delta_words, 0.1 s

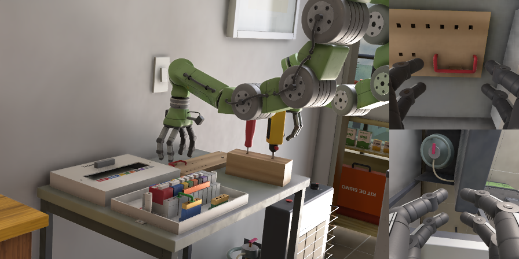R 362 392 1862, 0 100 0, 90 0 -44, 14, tips 19 -15 146, 18 15 147, -18 15 147, -18 -16 147. L -25 420 1585, 0 100 0, -59 0 -81, 78, tips 18 47 147, 18 -47 147, -18 -47 147, -18 47 147. Base. Camera 1313, 2 21 98, 100 -8 0

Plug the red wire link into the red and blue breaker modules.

R right 0 close 1t500500500i500499500m500500500r500500500 L down 3 open 1i500499500m500500500r500500500 B500500500
